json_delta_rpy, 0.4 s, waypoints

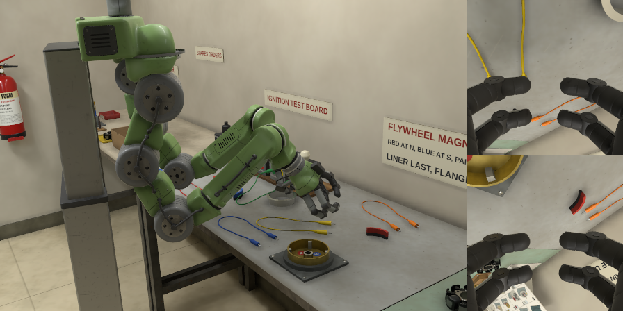R 496 -269 152, 65 -10 -76, 51 80 33, 26, tips 18 -21 130, 18 21 130, -18 21 130, -18 -21 131. L 516 -11 105, 43 -16 -89, 60 79 14, 26, tips 18 21 131, 18 -21 130, -18 -21 131, -18 20 131. Base. Camera -82 -1319 673, 27 91 -30, 95 -30 -5

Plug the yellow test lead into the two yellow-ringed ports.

{"right": {"position": {"x": 0.2, "y": -0.3, "z": 0.1}, "rotation": {"roll": -0.7, "pitch": 0.1, "yaw": -0.2}, "grip": 0.21, "thumb": {"thumb_x": 0.0, "thumb_y": -0.1, "thumb_z": 0.0}, "index": {"index_x": 0.0, "index_y": 0.1, "index_z": -0.1}, "middle": {"middle_x": 0.0, "middle_y": -0.4, "middle_z": -0.3}, "ring": {"ring_x": 0.0, "ring_y": 0.8, "ring_z": -0.4}}, "left": {"position": {"x": 22.3, "y": -55.7, "z": -59.0}, "rotation": {"roll": 0.9, "pitch": 10.6, "yaw": -0.6}, "thumb": {"thumb_x": 0.6, "thumb_y": -0.7, "thumb_z": 0.1}, "index": {"index_x": 0.0, "index_y": -0.1, "index_z": -0.1}, "middle": {"middle_x": 0.0, "middle_y": -0.1, "middle_z": -0.1}, "ring": {"ring_x": 0.0, "ring_y": -0.9, "ring_z": -0.2}}, "base": {"forward": -0.1, "left": 0.1, "turn_left": 0.0}}
